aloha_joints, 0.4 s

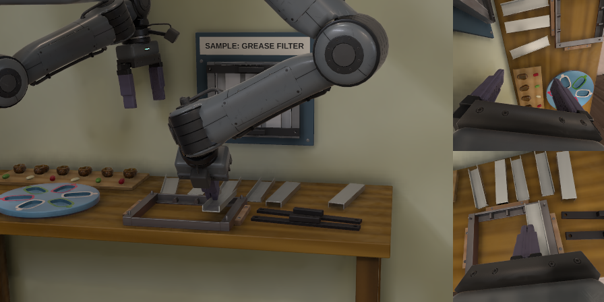R joints -7 53 -76 121 58 -44 -149, 271 -219 51, 66 0 -75, 1 -100 0, 0. L joints 20 -10 -33 94 21 -114 87, 463 -22 200, -1 -11 -99, -95 31 -3, 94. Torso joints 589. Camera -1105 -565 460, 95 22 -23, 22 -98 -2
[0.345, -0.171, -0.579, 1.642, 0.360, -1.990, 1.523, 1.00, -0.128, 0.917, -1.331, 2.118, 1.005, -0.776, -2.594, 0.00, 0.589]

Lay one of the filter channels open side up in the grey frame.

[0.345, -0.172, -0.579, 1.641, 0.361, -1.990, 1.523, 1.00, -0.123, 0.891, -1.329, 2.063, 0.990, -0.765, -2.571, 0.00, 0.589]
